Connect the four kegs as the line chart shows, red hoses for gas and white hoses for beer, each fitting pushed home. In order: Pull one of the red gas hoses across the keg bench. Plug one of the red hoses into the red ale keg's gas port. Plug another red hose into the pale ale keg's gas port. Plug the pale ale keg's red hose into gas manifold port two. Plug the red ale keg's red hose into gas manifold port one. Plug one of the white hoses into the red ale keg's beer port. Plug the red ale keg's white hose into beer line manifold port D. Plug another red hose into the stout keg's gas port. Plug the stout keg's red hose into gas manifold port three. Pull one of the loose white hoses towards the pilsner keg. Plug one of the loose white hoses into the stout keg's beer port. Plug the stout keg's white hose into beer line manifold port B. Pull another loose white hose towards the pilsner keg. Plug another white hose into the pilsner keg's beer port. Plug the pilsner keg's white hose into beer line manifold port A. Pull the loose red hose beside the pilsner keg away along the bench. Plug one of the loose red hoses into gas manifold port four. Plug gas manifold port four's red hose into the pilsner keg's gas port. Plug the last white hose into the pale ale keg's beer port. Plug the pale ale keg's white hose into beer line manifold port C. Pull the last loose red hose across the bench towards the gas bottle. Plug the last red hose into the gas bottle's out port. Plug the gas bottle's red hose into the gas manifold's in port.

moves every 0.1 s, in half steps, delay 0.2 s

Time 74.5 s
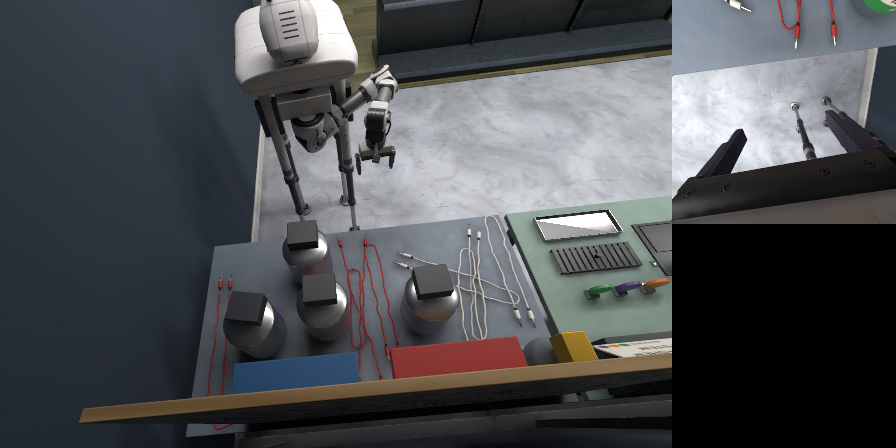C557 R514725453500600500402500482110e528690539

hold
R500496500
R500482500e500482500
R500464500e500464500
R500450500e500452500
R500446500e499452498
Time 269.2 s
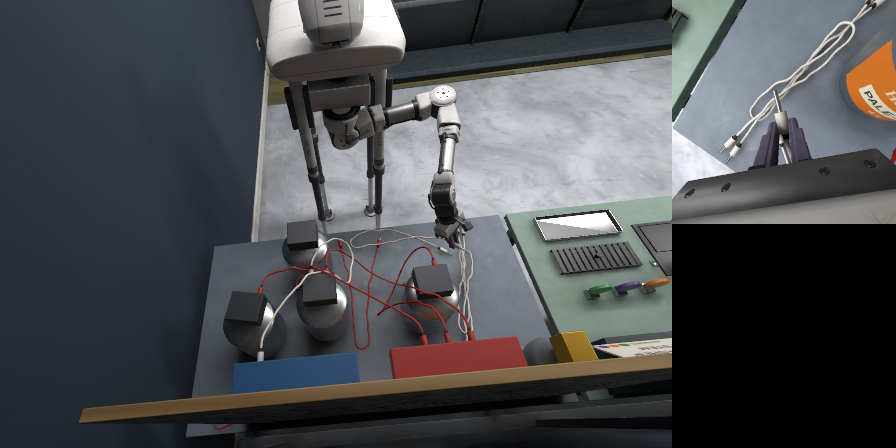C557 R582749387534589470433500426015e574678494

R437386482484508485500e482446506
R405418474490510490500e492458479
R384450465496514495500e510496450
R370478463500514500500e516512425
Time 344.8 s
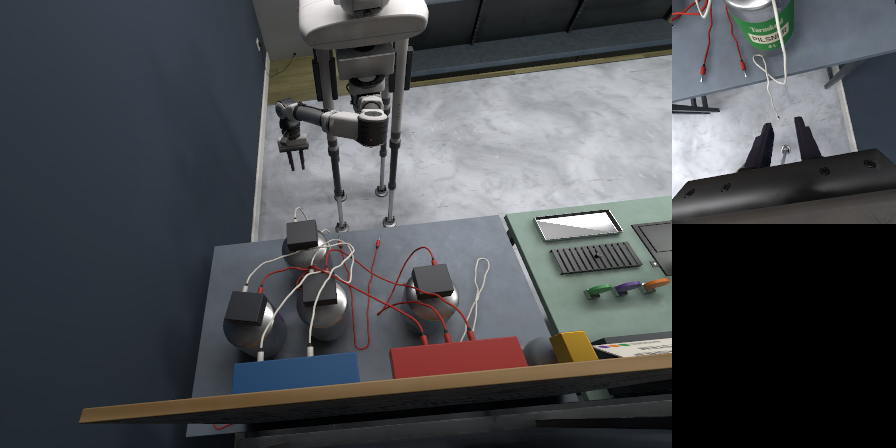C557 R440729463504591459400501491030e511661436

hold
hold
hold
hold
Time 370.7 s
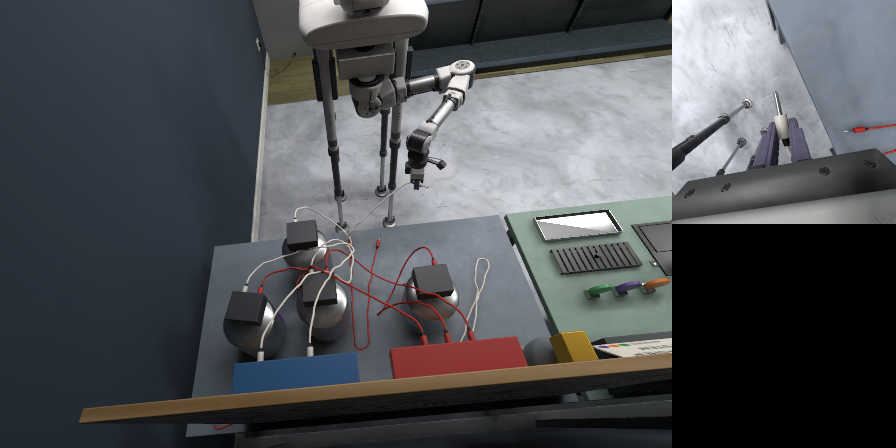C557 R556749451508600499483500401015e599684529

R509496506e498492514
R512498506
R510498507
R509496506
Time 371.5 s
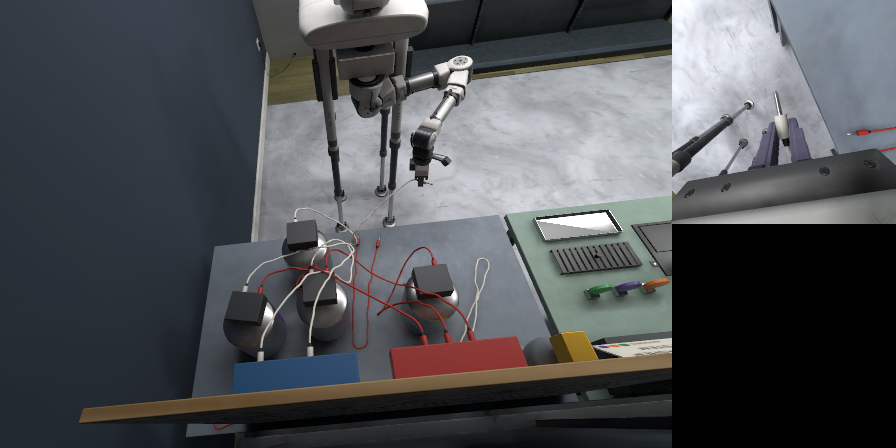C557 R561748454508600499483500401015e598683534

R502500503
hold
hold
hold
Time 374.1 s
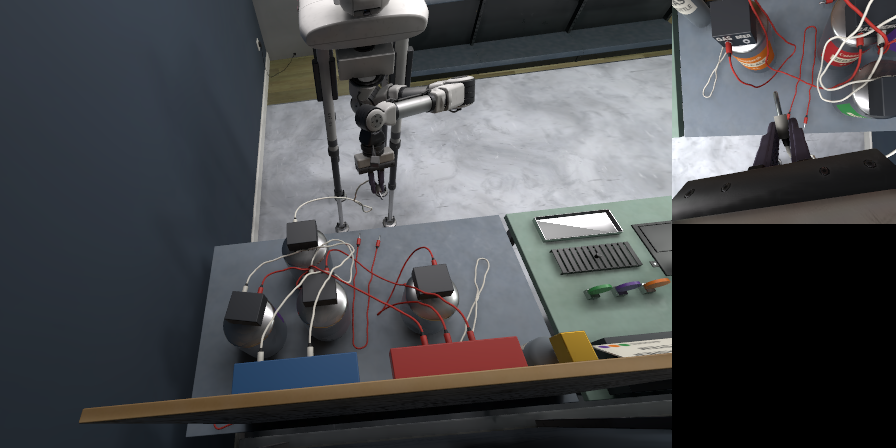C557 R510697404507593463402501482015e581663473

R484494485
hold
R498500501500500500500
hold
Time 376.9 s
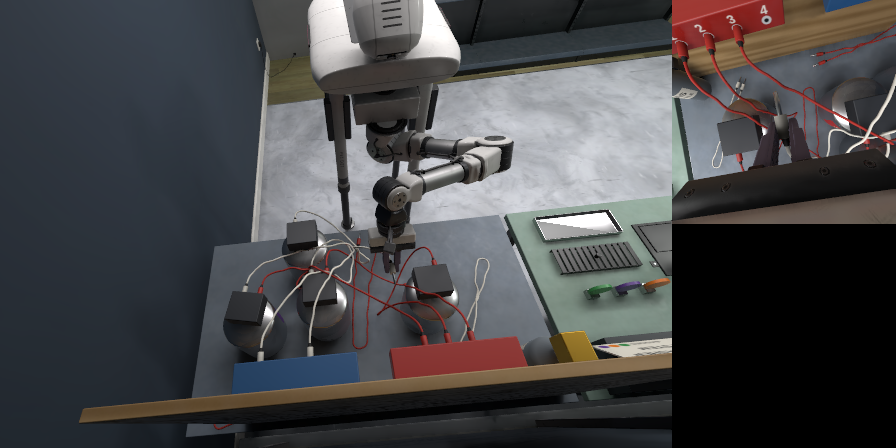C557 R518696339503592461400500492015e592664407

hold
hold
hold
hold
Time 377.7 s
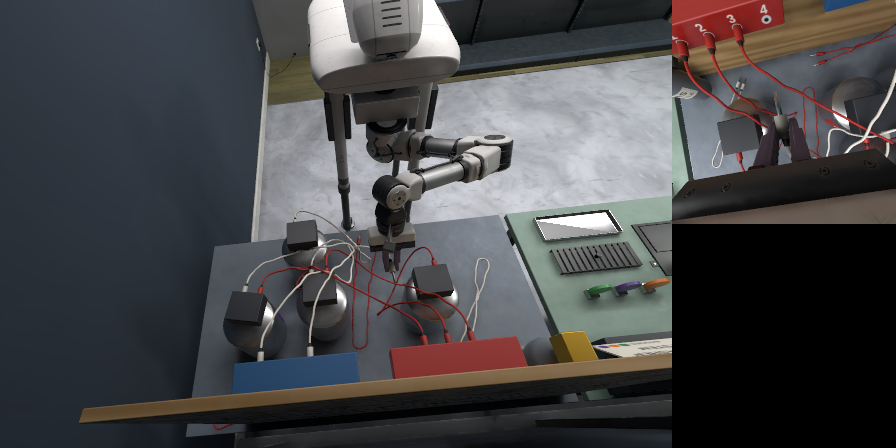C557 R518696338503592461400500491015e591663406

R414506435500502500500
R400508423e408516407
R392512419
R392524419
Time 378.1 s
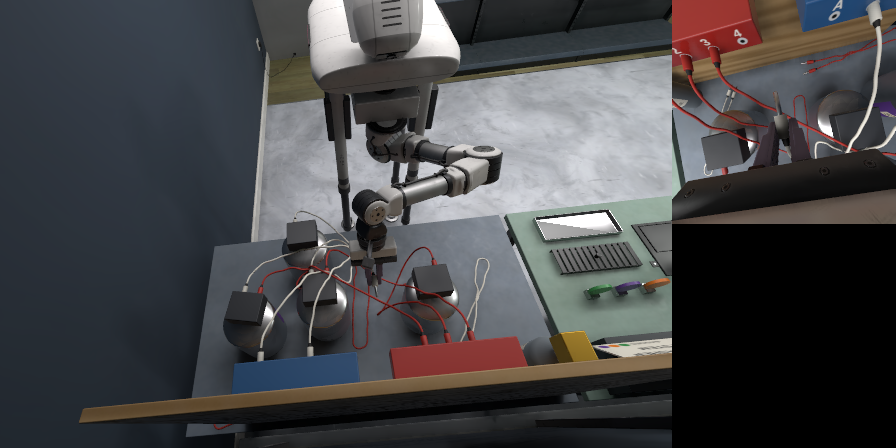C557 R501697326503592462400500492015e576663392

R401534422497502500500
R436556431
R474570439e464534472
R498558451
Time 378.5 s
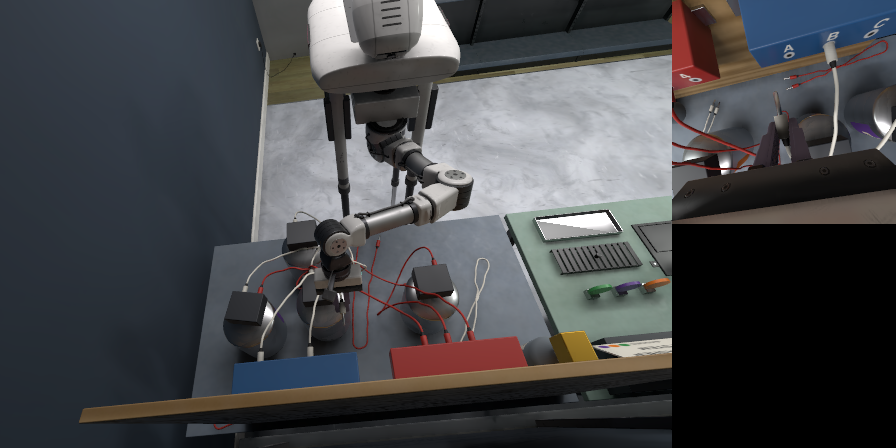C557 R482704310503592461400501493015e557668378

R504534462
R502514479
R501506492500500500500
hold
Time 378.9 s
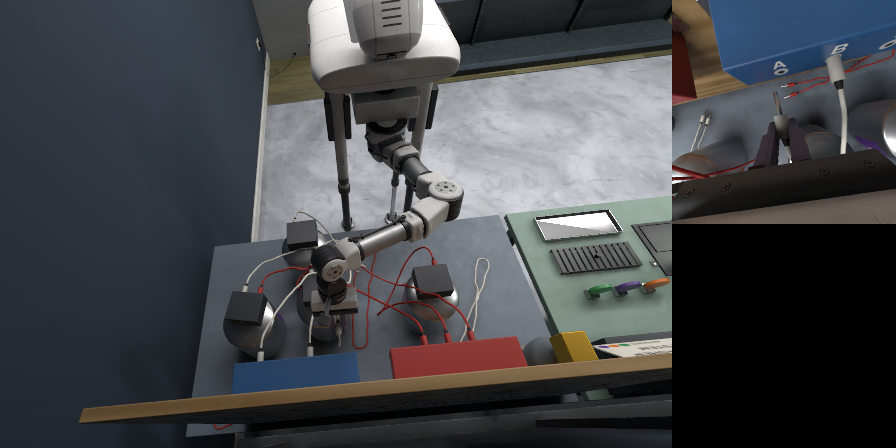C557 R482712303503592461400500493015e554673375

R503500500
hold
hold
hold
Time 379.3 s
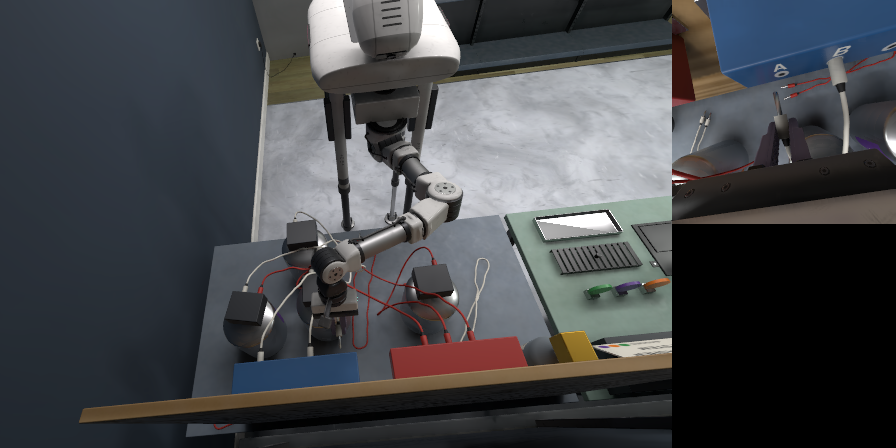C557 R482712302503592461400500493015e555673376

R491498492501500502500
R484498485503500500500
R482498483
R489500486
R496500485
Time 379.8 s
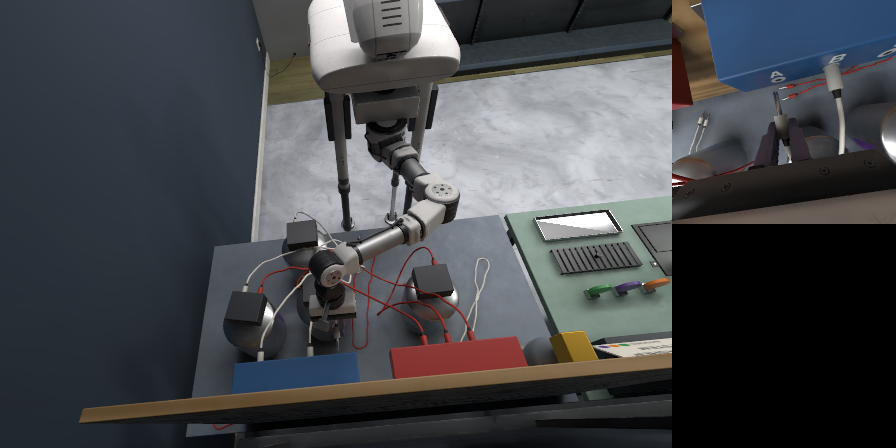C557 R480712300503593462400500493015e551673374

R499500486
R502500486
R502500486
hold
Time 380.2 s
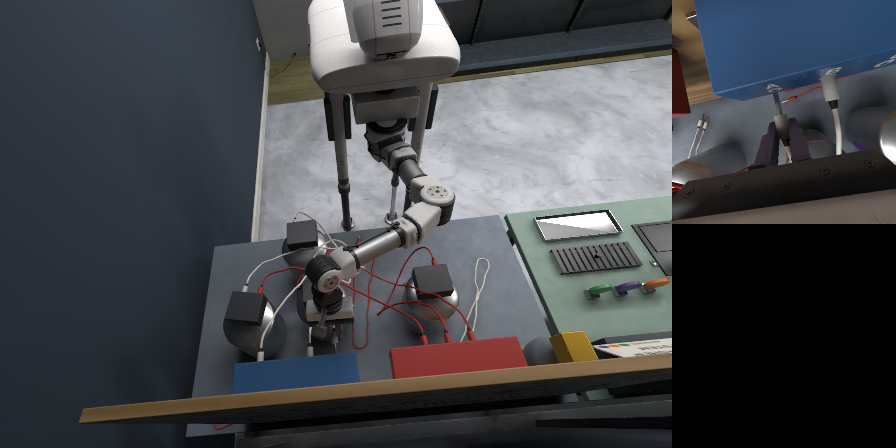C557 R479712297503593462400500493015e549674373

hold
hold
hold
hold
hold
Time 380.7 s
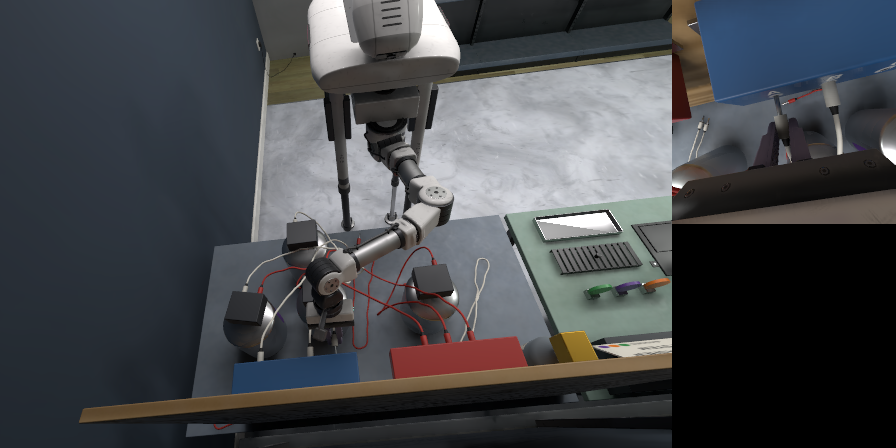C557 R479712296502592462400500494015e548674373

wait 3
R502500499
R501500492
R502500483
R504502472
R504502465
R504502465e478498494
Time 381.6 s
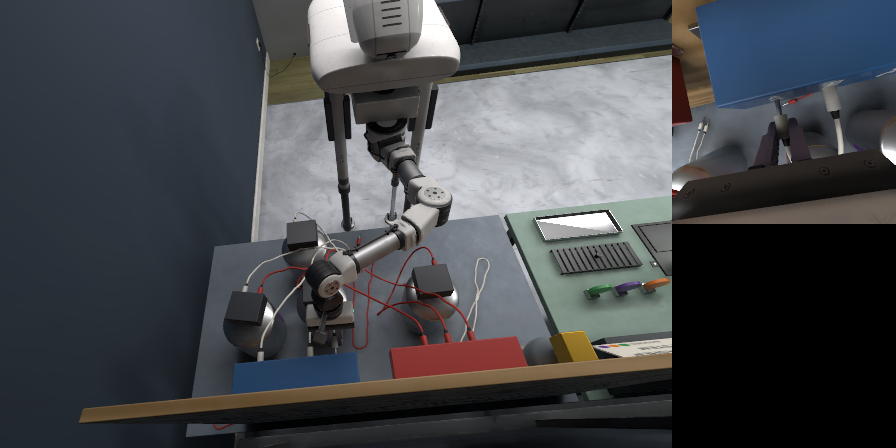C557 R480712294503593462400500494015e547675373

R503502468
R503502480
R503502490
hold
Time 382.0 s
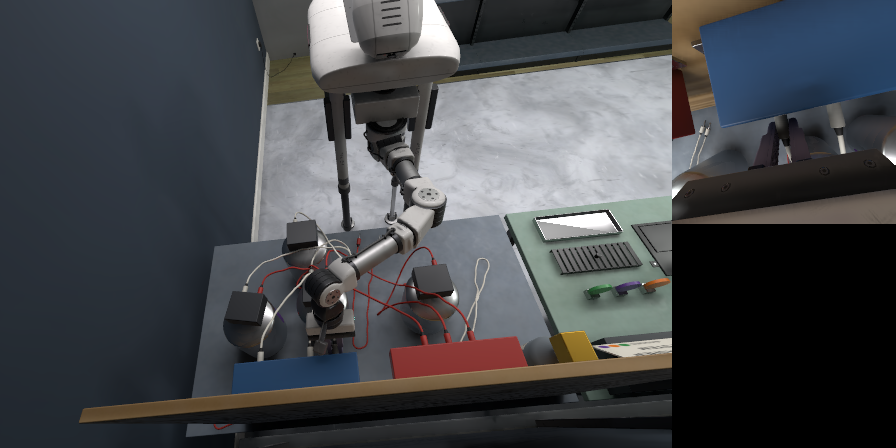C557 R480712290503593463400500493015e544674372

hold
R502502493498500501515
R501502494
R502502496
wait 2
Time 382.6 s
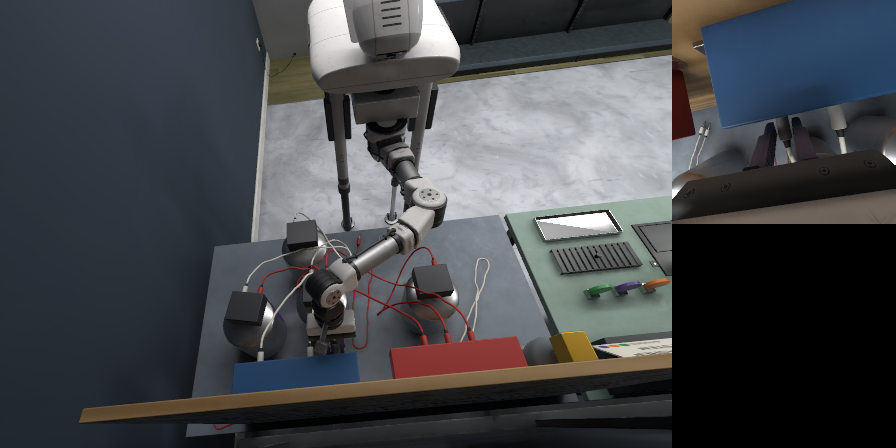C557 R480712289502593463400500493030e544675372

hold
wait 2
R498482511
R499464528500500500506
R506448555502500499500
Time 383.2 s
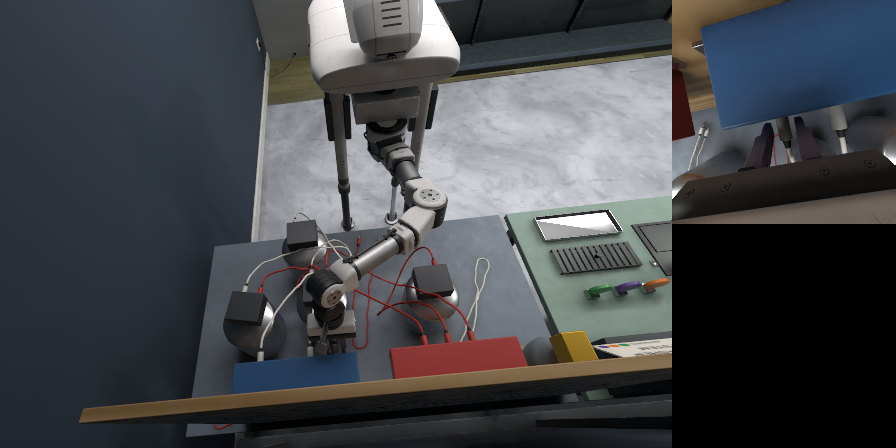C557 R480712290502593462400500493030e545674372

R519446578507498500516e544464525
R533448600510498500500e560460533
R541454614513498500516e572470539
R546462625516500501500e577478542
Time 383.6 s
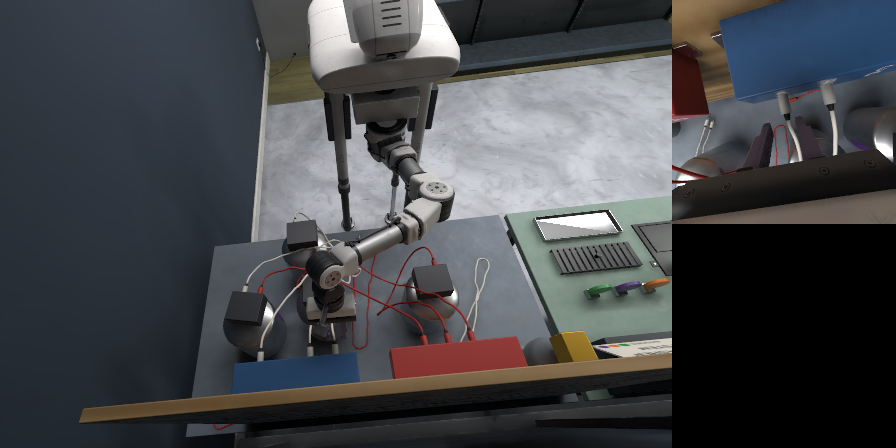C557 R482702302503593464400500493046e553667377

R549470626517498502510e576486545
R553482628517498502500e576492548
R553492628517498502510e576498551
R556502628518500501500e575504554
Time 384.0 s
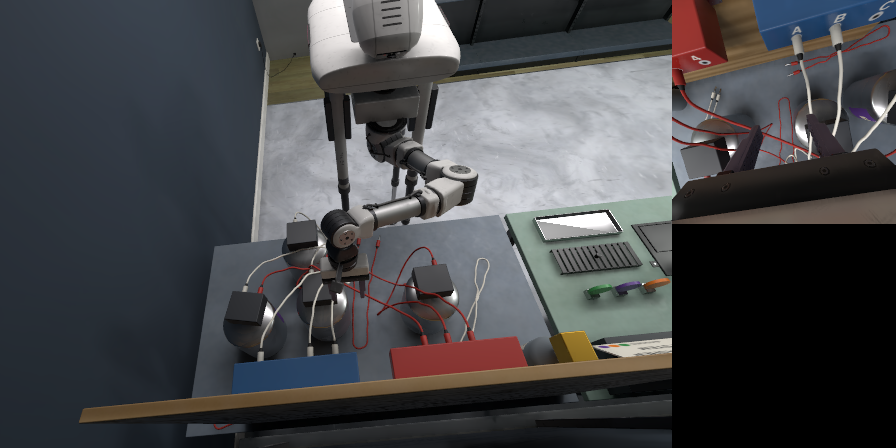C557 R493694330502597474400500492066e569664386

R558512627518500501509e574514555
R559520626517500500500e573522558
R558524624516500501508e572514569
R554524615516500501500e566510571
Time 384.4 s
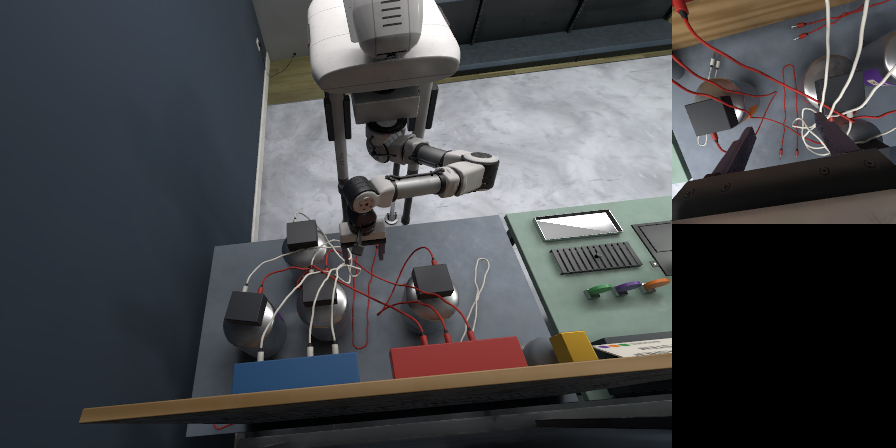C557 R503696352501599483400500491085e584666397

R548522601516500501500e555498574
R536518575513500500500e540500557
R523512550508500501500e524500539
R511506524e512506516
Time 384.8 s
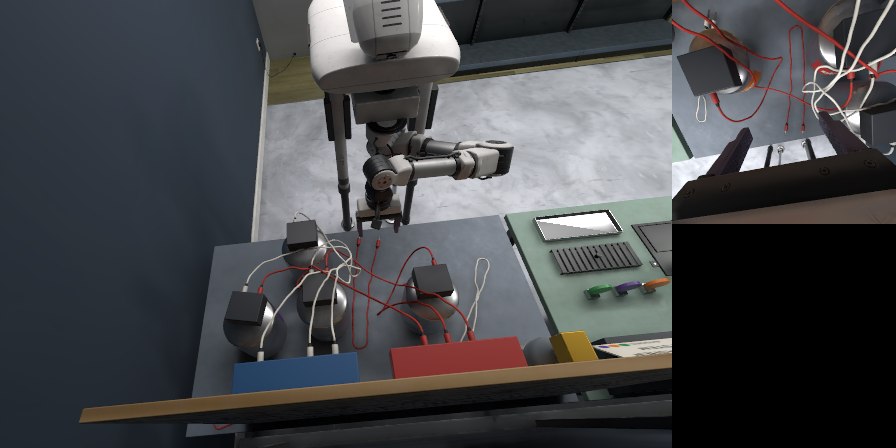C557 R514700374501600492400500491093e596667411

R504502509503500500503
hold
hold
hold
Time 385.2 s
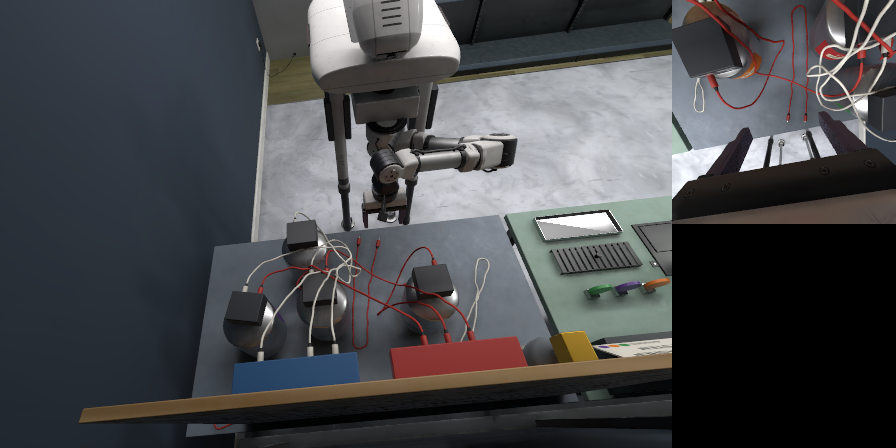C557 R516701379501600494400500491093e597668413

hold
hold
B496498500
B485492500
B470484500
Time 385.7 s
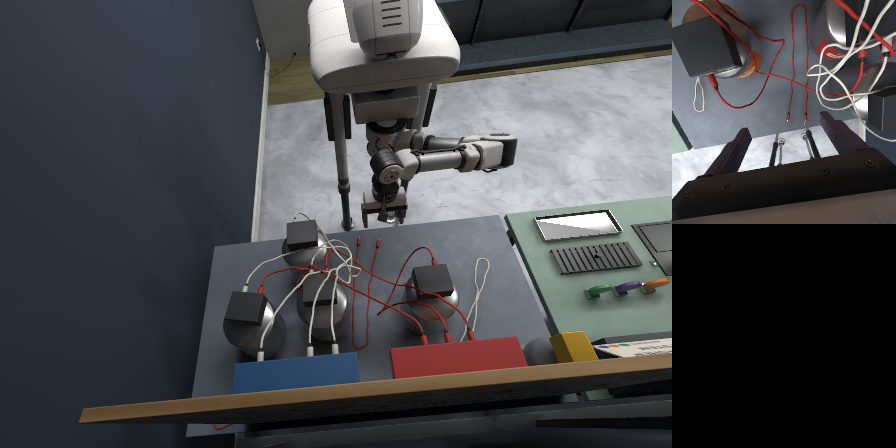C557 R516701379501600495400500491096e597668414

B458477500
B454475499
B458477499
B470483500
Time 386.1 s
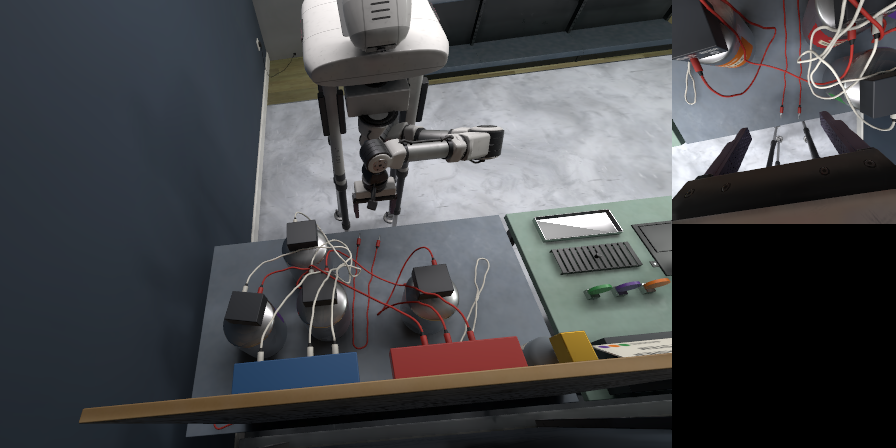C557 R507701393501600494400500492096e588668427

B486492500
hold
hold
hold
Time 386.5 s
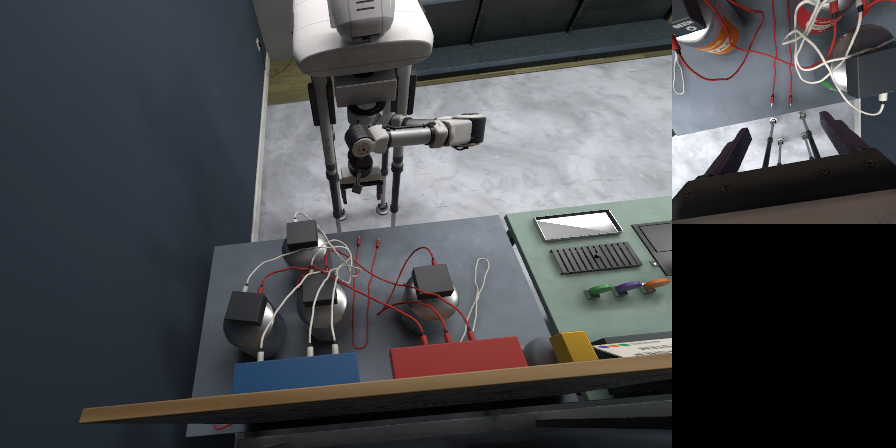C557 R501701401501600494400500492096e582667435

hold
hold
hold
R501520502498504501500
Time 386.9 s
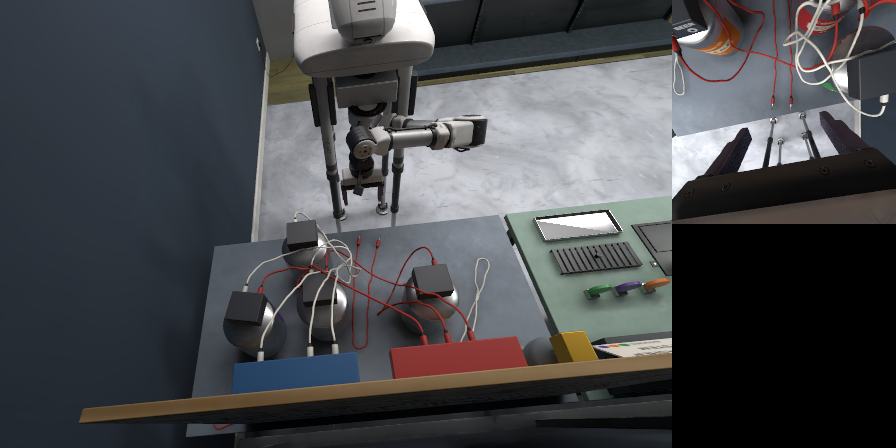C557 R502701400501600495400500492096e583668435

R502544506496508501500
R504576509493512500500
R505598514490514500503
R505616516489518498500e529568518
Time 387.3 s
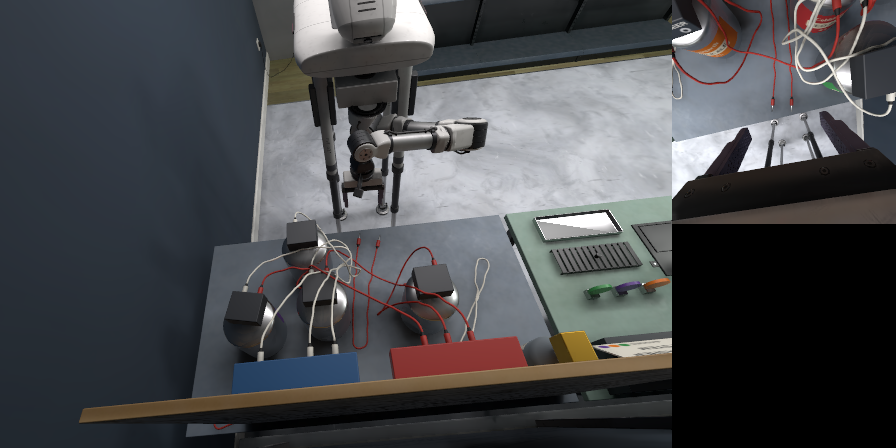C557 R502709401500600492400500496096e585673435

R505624516487520500504e526570525
R504604509491516502500
R504556505496508501500
hold
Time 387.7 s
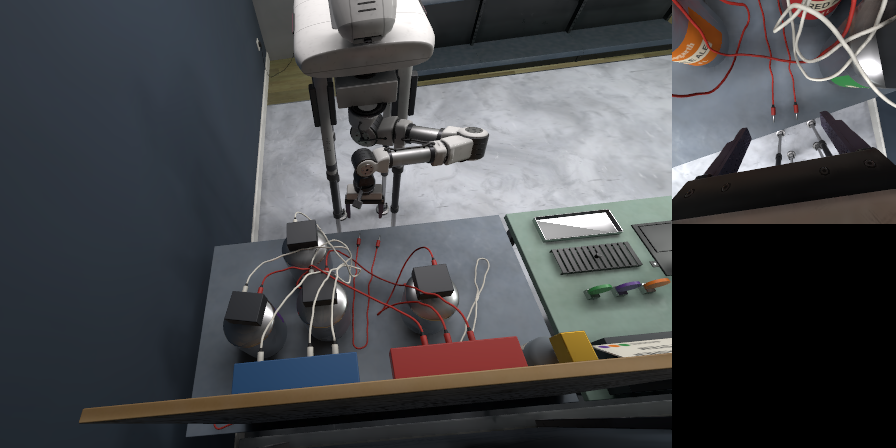C557 R503734404498599485400499509100e590687439

hold
hold
hold
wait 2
R499522496504502499500
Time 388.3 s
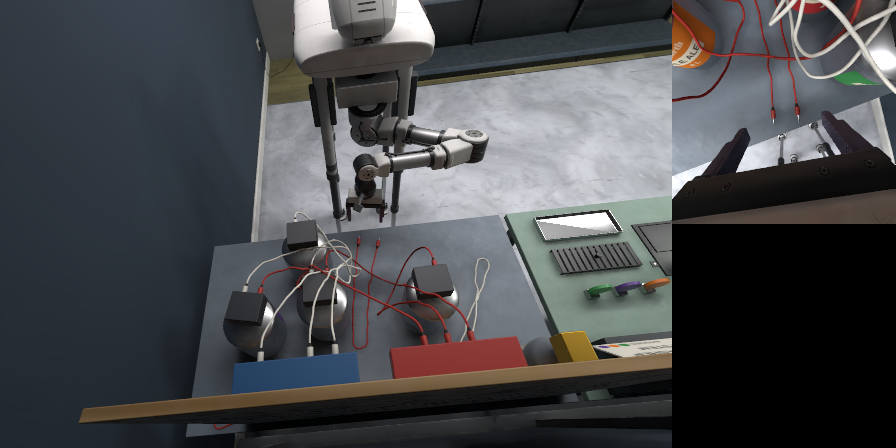C557 R504735404498599484400500510100e590688440

R498546491509506498500
R498574487512508499500
R498590484512510499500
R500602483509508498500
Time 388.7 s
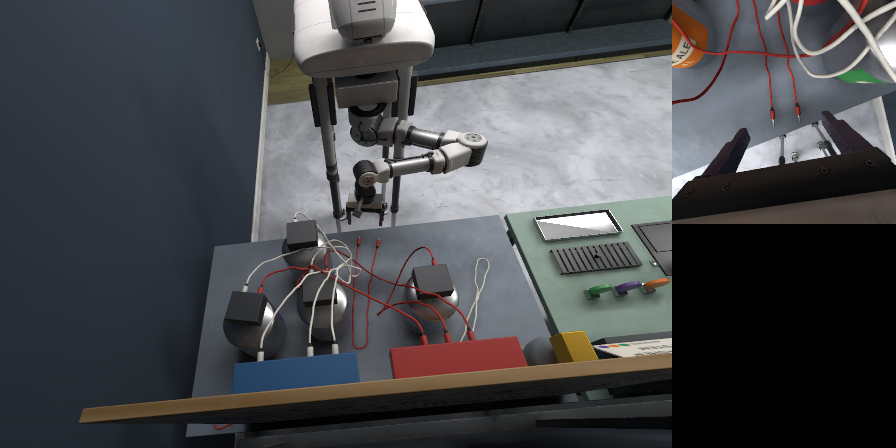C557 R503743402499599489401500513100e590693438

R500604483504506499500e497544492
R500604483496504501500
R501602484491502502500
R501598484490500503500
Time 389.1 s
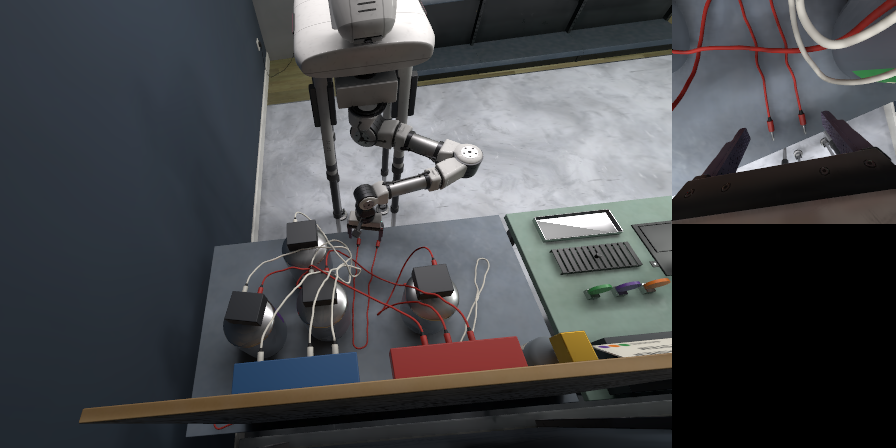C557 R503767398498600492402500518100e588703436

R501592484491500502500
R499578488493500500500e494536502
R498562491
R500546493
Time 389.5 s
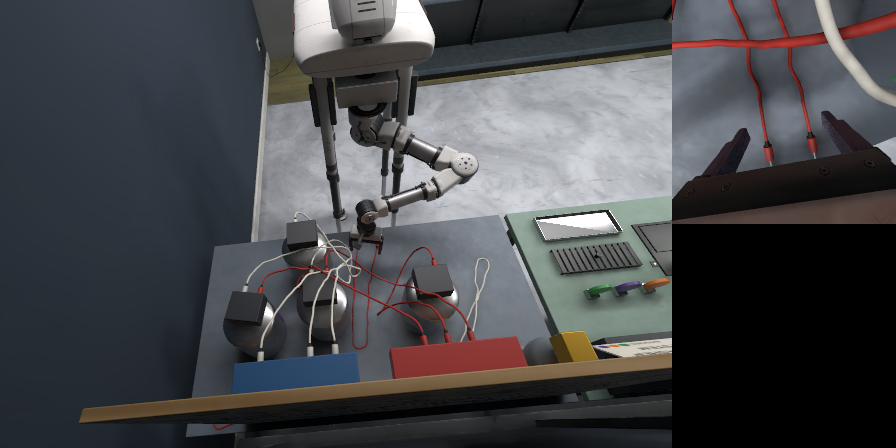C557 R503785396497599487402500518100e588713437

R499536496
R500520497
R499508498
R499502498500500500460
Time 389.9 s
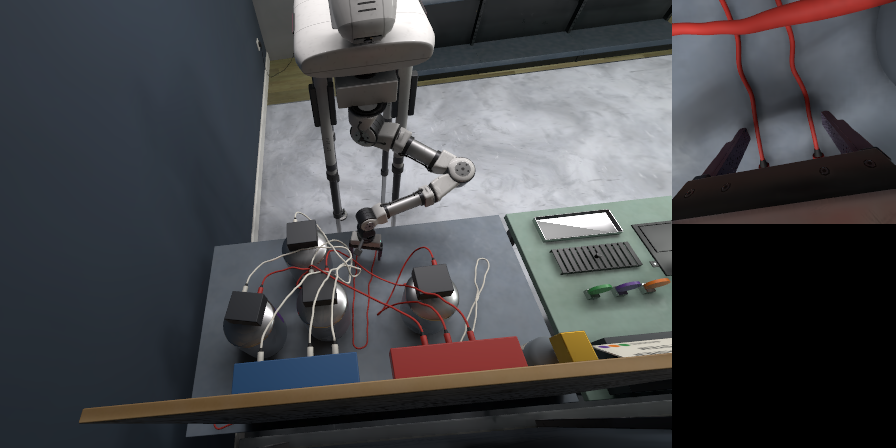C557 R503791395497599486402500518100e587717437

R499502498500500500460
R500502500500500500460
hold
R500502500500500500460
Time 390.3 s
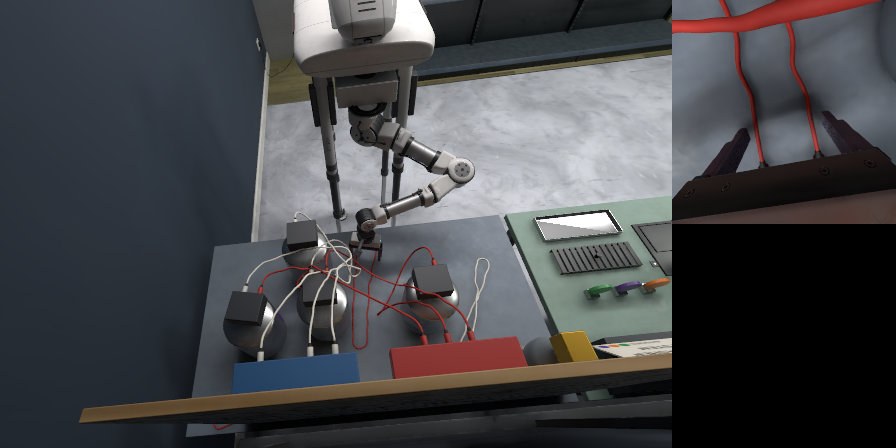C557 R503791395498599486402500518097e586717437

R499502498500500500460
R502502499500500500490
R502502499498500501460
R500502500500500500490
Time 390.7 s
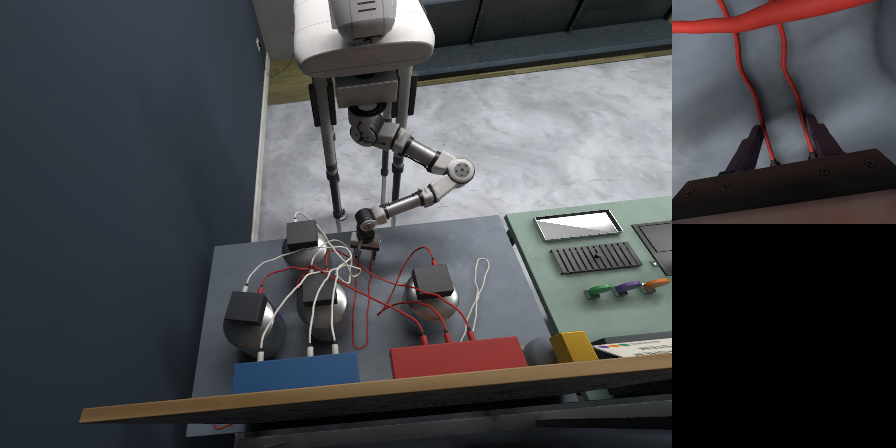C557 R503791395498599486402500518046e586717437

R497502500500500500460
R500502500500500500490
R502502499500500500460
R500502500500500500490
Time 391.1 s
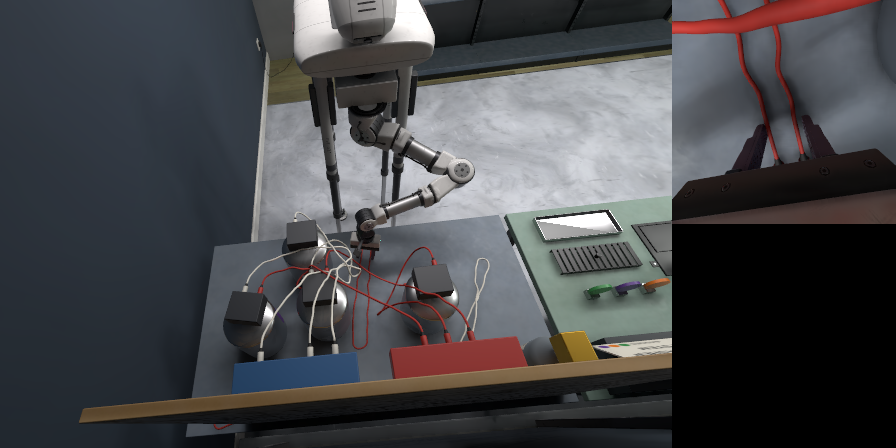C557 R503791395498599486402500518034e587717437

R497502500500500500480
hold
hold
hold
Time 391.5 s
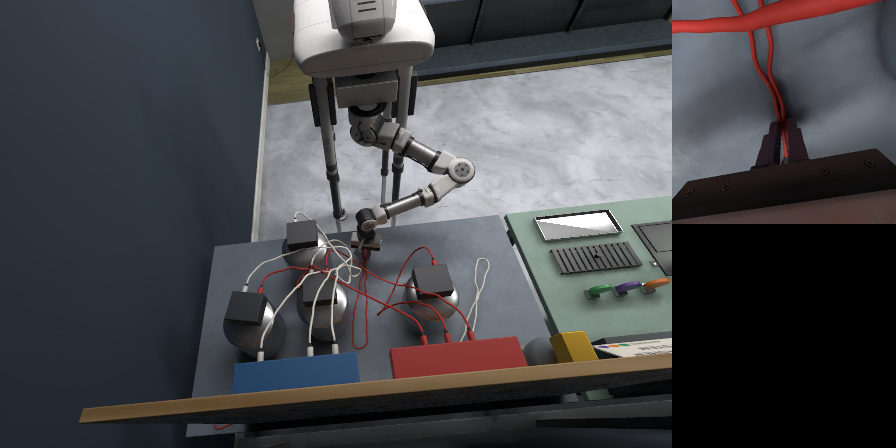C557 R503791395498599486402500518011e587717437

hold
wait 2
R508498511500510503500
R521496524500524503500
R537492540500540500500
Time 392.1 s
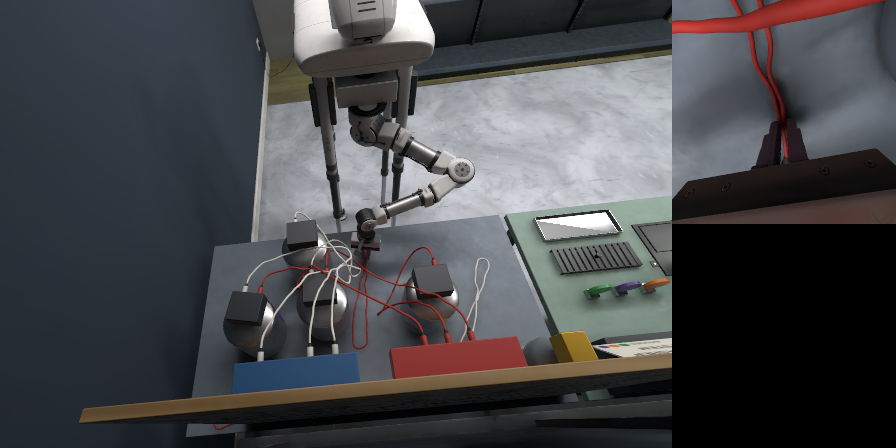C557 R503791395497599486402500520010e587716438

R550490547500550500500e538434564
R564490549500556500500e539420578
R575492546500560500500e533418588
R583494540500560500500
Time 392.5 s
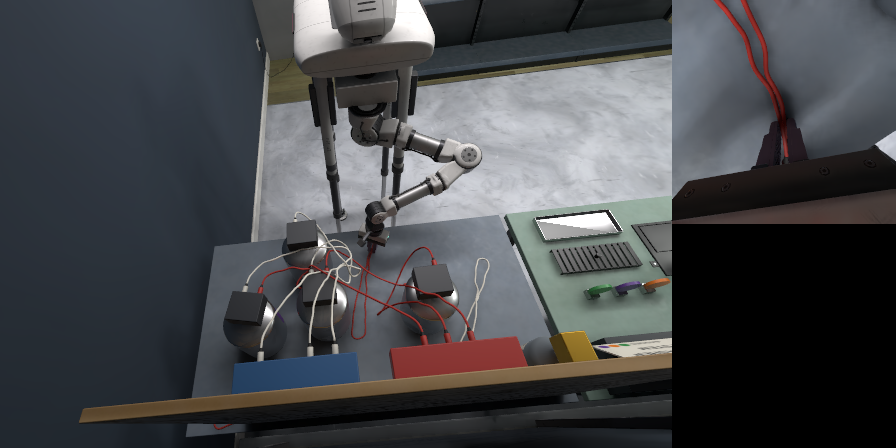C557 R513789404492599488413500550010e595704451

R591496532499560498500
R599498526499560498500
R607500522499560498500
R613500518499558498500
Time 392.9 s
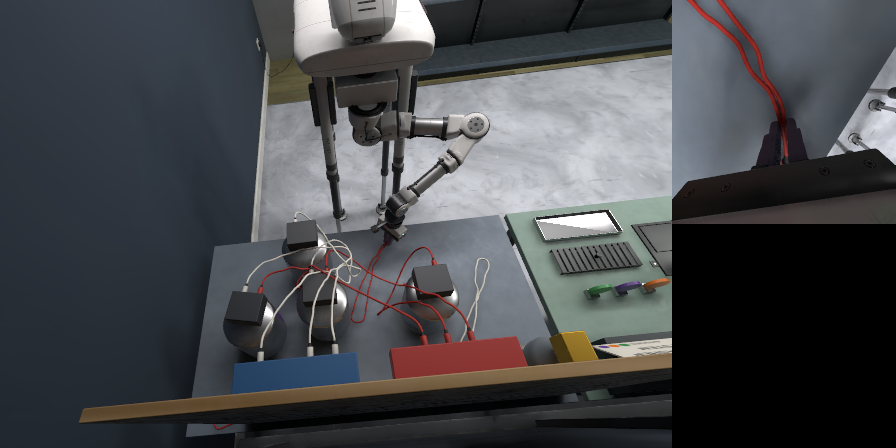C557 R531788411488599492441500581010e599688468

R617500512499554498500
R619500506500546497500
R620502500499540498500
R619502496499532498500
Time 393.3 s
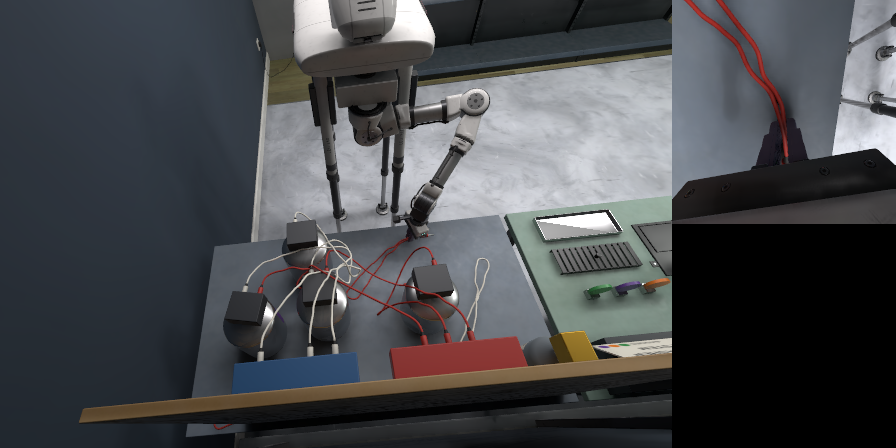C557 R554788414486599497474500597010e598677480

R616504495499526498500e499510526
R614506495499520498500e500514517
R614508495499516498500e502520513
R608508494499512498500e504526512
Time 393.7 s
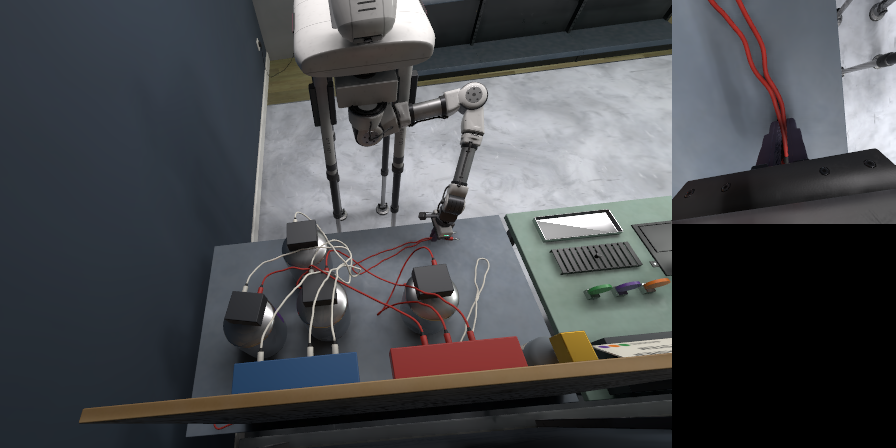C557 R578789412485599499493500600010e597678486

R601508494499508498500e504528502
R579508496e503522498
R555506496499504498500
R529502498
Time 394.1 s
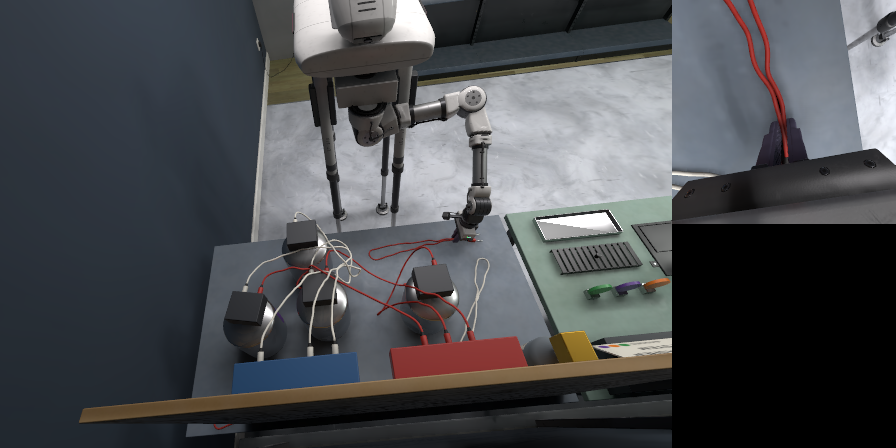C557 R598790411485599500499500600010e598683487

hold
hold
R502502499
R502502499500500500535
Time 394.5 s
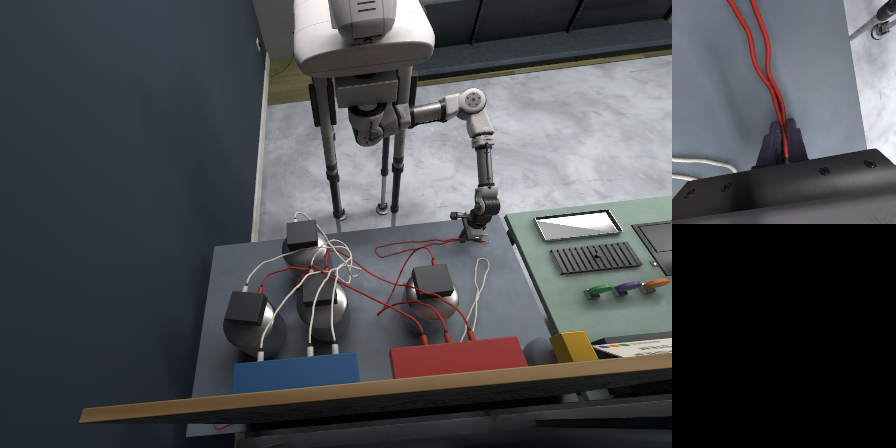C557 R601790411486599500500500600010e598684487

hold
hold
hold
hold
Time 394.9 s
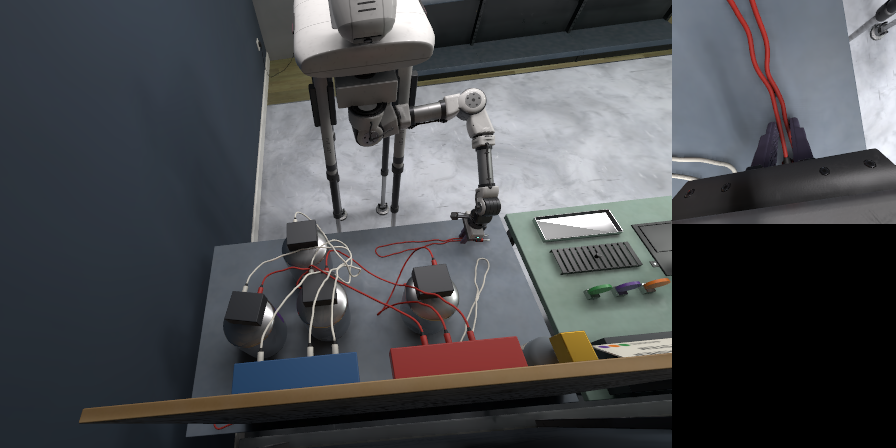C557 R602790411486599500500500600033e598684487

hold
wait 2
R498482501
R500460500
R503434500500496500500e491456512
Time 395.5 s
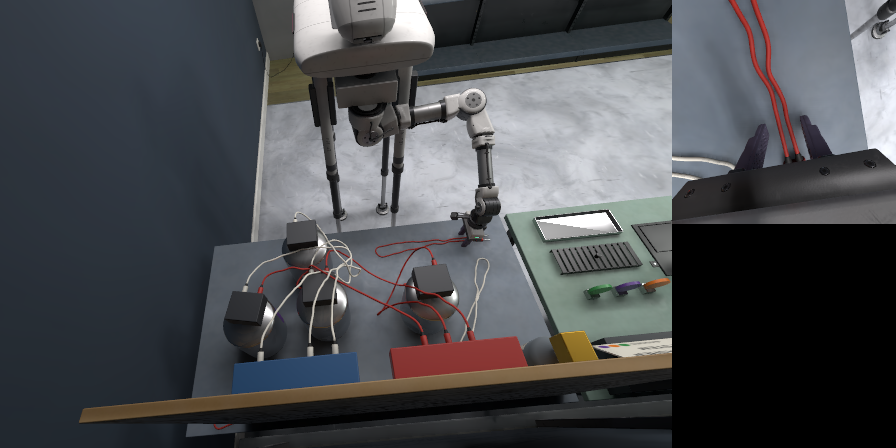C557 R602790411486599500500500600045e598684487

R503422500500490500500e489452516
R504422499500474503500e487452520
R505430496500456503497e486454518
R506446495500446503500e488470521
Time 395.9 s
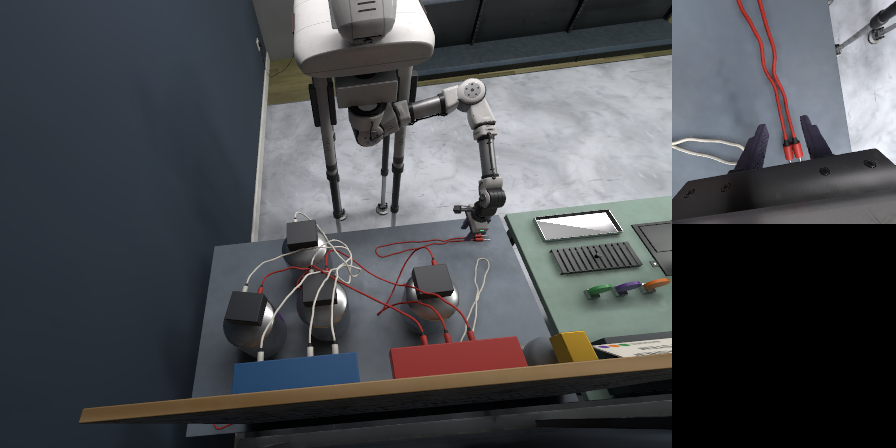C557 R602775411486599499492500600045e596675490

R506460495500442503500e493494528
R505468496498442504500
R505470496498442504497
R505468496498442504500e494494525
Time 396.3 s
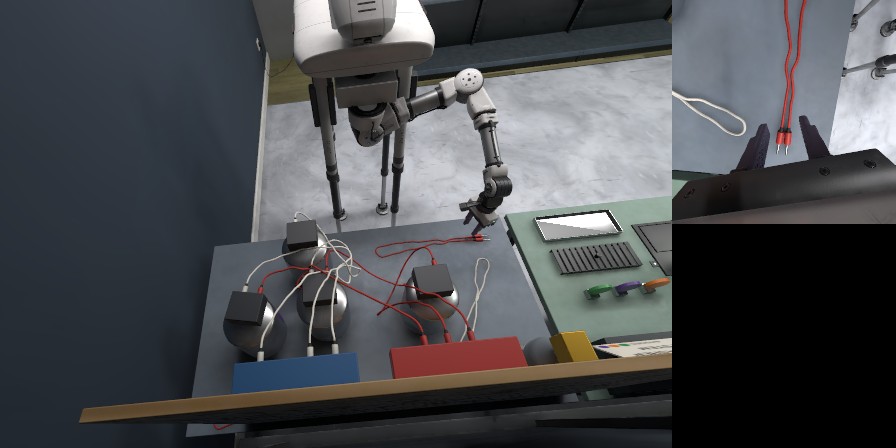C557 R603766410485599492454500589042e594671495

R506468495498442504500e495500526
R508470497497444502500e494506532
R508470497498444501496e494502525
R508468497498442501500e491494522
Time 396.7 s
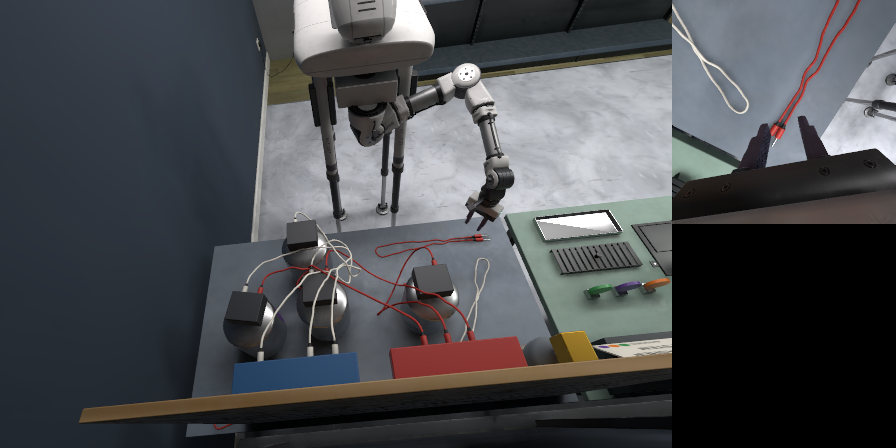C557 R605759409488598485422500563039e593670500

R508468497498442501500e493496520
R508468497497442502500e494502522
R508470497497442502497e496506521
R508470497496442501500e494504519
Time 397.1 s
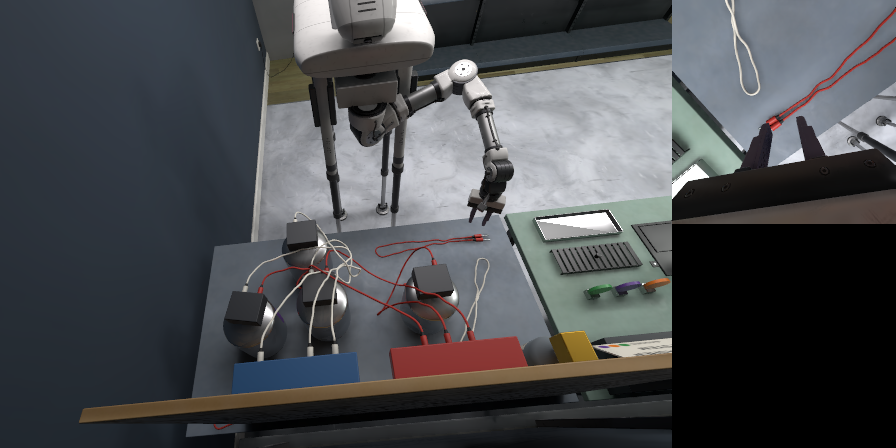C557 R606753408494598480404500527035e592670505

R508470497497442500500e496504515
R509474498497442500500e494494509
R509482498497442500500e495490504
R507492500497442500500e497492500
